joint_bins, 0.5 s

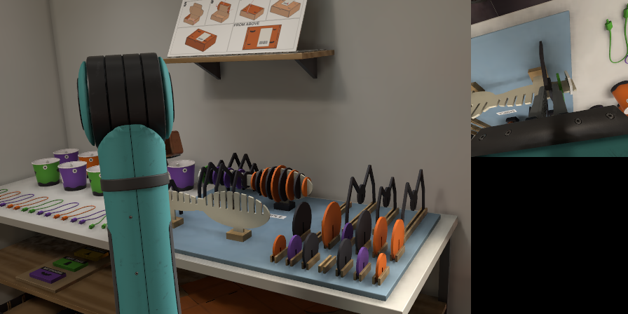R joints -47 4 101 -16 63 52, 563 462 107, 34 1 -94, -2 100 0, 12. Camera -346 -433 475, 80 56 -22, 56 -83 -6

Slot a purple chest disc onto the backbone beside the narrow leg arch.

138 114 120 135 148 110 29
